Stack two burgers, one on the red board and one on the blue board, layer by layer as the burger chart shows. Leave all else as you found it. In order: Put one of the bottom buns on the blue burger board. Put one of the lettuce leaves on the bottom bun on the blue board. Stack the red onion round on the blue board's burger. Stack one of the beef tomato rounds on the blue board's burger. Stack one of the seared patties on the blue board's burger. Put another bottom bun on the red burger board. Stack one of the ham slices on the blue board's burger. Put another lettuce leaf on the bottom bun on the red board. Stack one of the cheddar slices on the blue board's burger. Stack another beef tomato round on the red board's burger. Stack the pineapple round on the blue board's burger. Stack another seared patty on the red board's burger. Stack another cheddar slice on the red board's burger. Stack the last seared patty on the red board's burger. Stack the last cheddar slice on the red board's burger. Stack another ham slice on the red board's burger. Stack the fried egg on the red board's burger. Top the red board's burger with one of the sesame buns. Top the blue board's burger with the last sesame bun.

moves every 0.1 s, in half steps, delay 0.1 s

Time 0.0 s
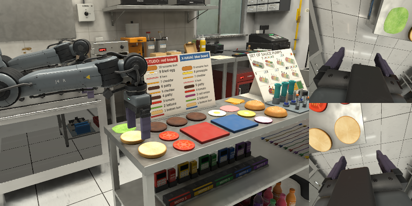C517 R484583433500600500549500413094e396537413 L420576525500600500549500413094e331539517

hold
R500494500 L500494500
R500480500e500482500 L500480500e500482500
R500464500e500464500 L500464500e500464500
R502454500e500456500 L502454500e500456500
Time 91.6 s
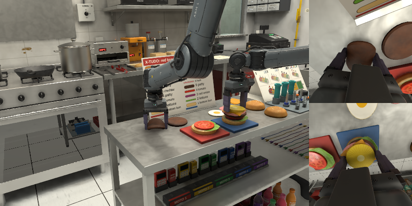C517 R587593510500600500587500549094e667527470 L498612506500600500600500499078e527526427

R500498500
R502484501500498500500
R503470505500496500500
R507464520500494500500
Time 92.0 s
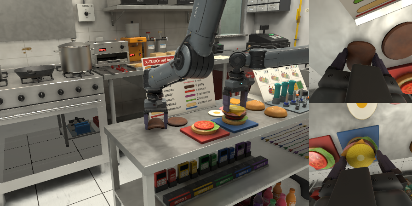C517 R587591510500600500587500550094e667527469 L498612506500600500600500499075e527526427

R512464540500494500460 L500500500
R520478567500492500460 L500486500
R527494588500490500460 L502468501
R529500596500490500500 L513452497
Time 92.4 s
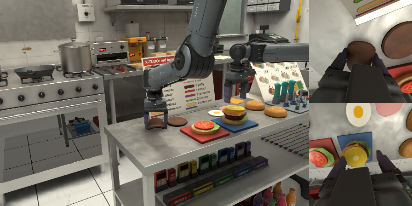C517 R590585521500600500584500555094e661528467 L498609505500600500600500499075e528527427

R530500599500490500500 L529446491
R531502597501490498460 L550452482
R530502599502490499468 L566464476
R530500599502488501500 L562474477
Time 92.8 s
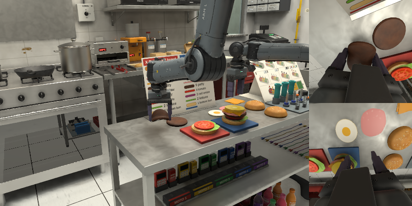C517 R596585540500600499580500561056e654528471 L504600503500600500600500499075e535528422

R530500599500488500500 L544482482
R528500598500490500500 L520490493
R528500598502490501500
R528500598502490499500
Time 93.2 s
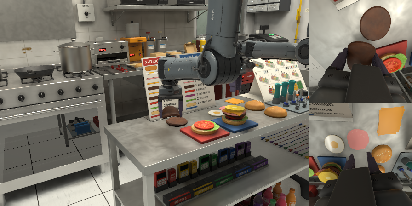C517 R604586565500600499573501568039e645528487 L514595499500600500600500499075e542529417

R529502596501490498500
R530508592500490500500
R524518581502490501500
R516542556502490501500
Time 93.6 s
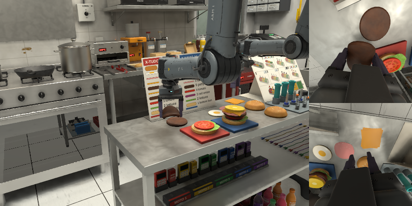C517 R611587585500600499568501574039e643524505 L514595499500600500600500499075e542529417

R509564529500492500500
R504566509500494500500e516486535
R501552502502496501500
R502528501
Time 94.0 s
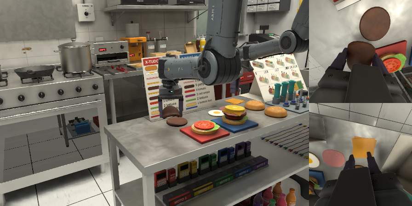C517 R613600591500600499563501578039e646521513 L514595499500600500600500499075e542529417

hold
hold
hold
R500514500500514500500 L520498493
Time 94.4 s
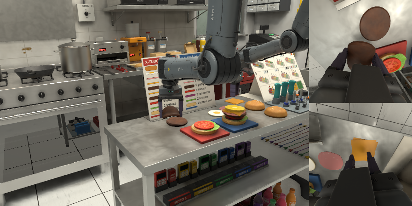C517 R613602591500600500563500578039e646521513 L514596499500600500600500499075e542529417

R500528500501528498500 L543498484
R501534498501532498500 L569500472
R500532500500528500500 L585498468
R498526499500516500500 L596498465
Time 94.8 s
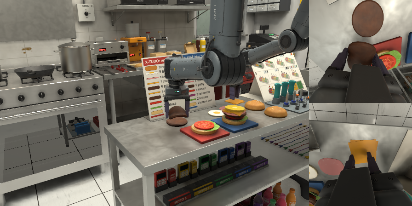C517 R613608591500600500577500564039e645520515 L526595495500600500600500499075e545528408

R500520500500506500500 L596500465
L582504470
R501506498500500500490 L562510477500500500500
R501506498500500500490 L537518487
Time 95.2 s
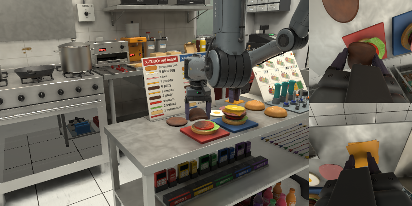C517 R612611591500600500580500560039e644519516 L545596488500600500600500499075e542527399

R501506498500500500490 L514522495500500500519
L502514501
R501506498500500500490 L498504499
R501506498500500500490
